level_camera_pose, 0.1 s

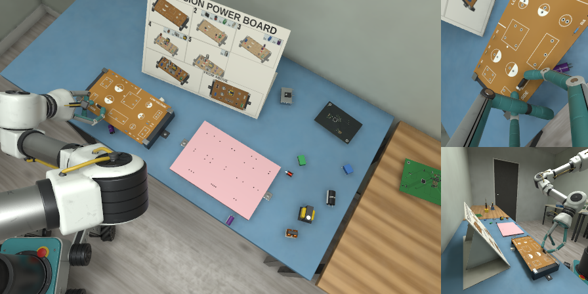R -345 910 472, 28 83 49, -43 56 -71, 55, tips 0 54 154, 21 12 199, -21 12 200. Base. Camera 983, 3 94 34, 100 -3 0
R414727368528583549457556429055t500500500i500500500m500500500 B500500500

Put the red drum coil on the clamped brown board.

R414719368528583549457556429055
